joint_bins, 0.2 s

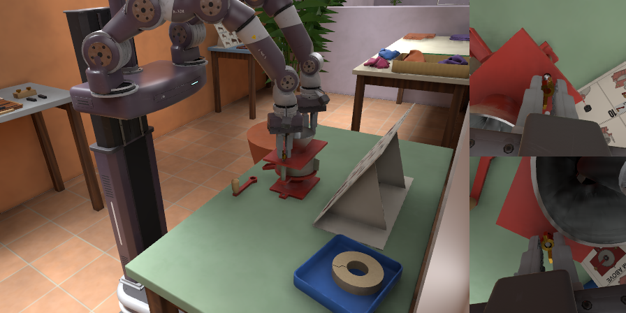R joints -26 52 24 68 0 37 -97, 490 19 163, -1 0 -100, 84 54 -1, 15. L joints 2 45 29 74 1 31 120, 514 201 168, 2 -1 -100, 84 54 1, 15. Torso joints 837. Base. Camera 803 -874 622, -43 79 -44, 89 46 -4

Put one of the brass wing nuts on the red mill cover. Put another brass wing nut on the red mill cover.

128 129 128 127 128 128 128 0 128 131 128 126 128 127 128 0 128 128 128 128
